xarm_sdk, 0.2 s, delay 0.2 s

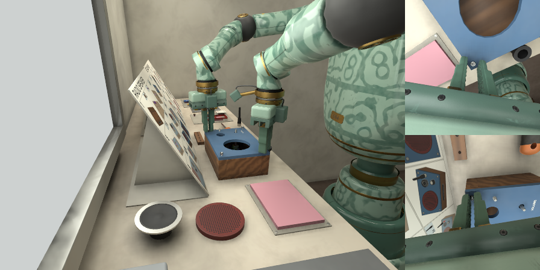R 516 -94 883, -1 1 -100, -96 -27 1, 7. L 376 67 882, 1 0 -100, -58 -82 0, 18. Base. Camera 556 629 1145, -3 -93 -37, -100 4 -3
right.set_servo_cartesian([516.4, -93.8, 883.1, 179.6, 0.6, -74.6])
right.set_gripper_position(57)
left.set_servo_cartesian([376.0, 66.8, 882.4, -180.0, -0.5, -35.2])
left.set_gripper_position(142)
base.move(0.0, 0.0, 0.0)

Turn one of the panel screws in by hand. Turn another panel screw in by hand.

right.set_servo_cartesian([516.0, -94.5, 882.6, 179.5, 0.5, -74.5])
right.set_gripper_position(0)
left.set_servo_cartesian([375.5, 66.3, 882.5, -179.9, -0.4, -24.3])
